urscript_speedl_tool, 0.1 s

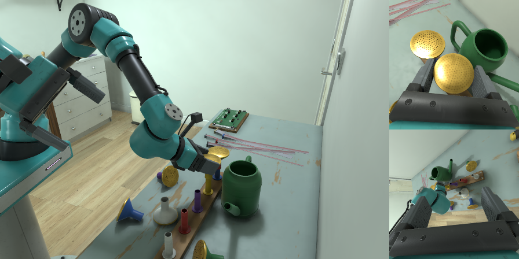R -196 185 413, 75 66 6, -40 53 -75, 94. L 38 421 646, 79 54 28, 34 0 -94, 68. Camera 554, 0 44 90, 100 0 0

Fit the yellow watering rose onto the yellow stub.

speedl(in_tool([0.000, 0.000, 0.000, 0.00, 0.00, 0.00]), a=5) # right
rq_move(0) # right
speedl(in_tool([-0.042, -0.001, 0.026, 0.00, 0.00, 0.00]), a=5) # left
rq_move(96) # left
